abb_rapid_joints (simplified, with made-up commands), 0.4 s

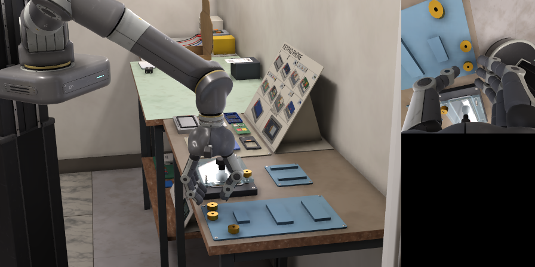R joints 45 67 56 104 126 -63 41, 594 -31 856, 0 0 -100, -93 -36 0, 37, tips 0 -31 175, 30 28 178, 0 29 178, -30 28 178. Torso joints 836. Camera 1349 -1352 1523, -48 81 -32, 86 50 -2
MoveAbsJ [45.0,66.6,56.2,103.8,126.2,-63.3,41.2], v10, fine, tool0;
g_MoveTo 36.6;
Set_thumb [0.0,-30.9,175.4];
Set_index [30.3,28.5,178.0];
Set_middle [0.0,29.1,178.3];
Set_ring [-30.3,27.7,177.6];
Set_torso [835.9];

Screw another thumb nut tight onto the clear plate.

MoveAbsJ [44.2,68.1,54.8,103.1,124.4,-62.0,41.4], v50, fine, tool0;
g_MoveTo 36.9;
Set_thumb [0.0,-30.7,175.0];
Set_index [30.3,28.8,177.9];
Set_ring [-30.3,27.2,177.7];
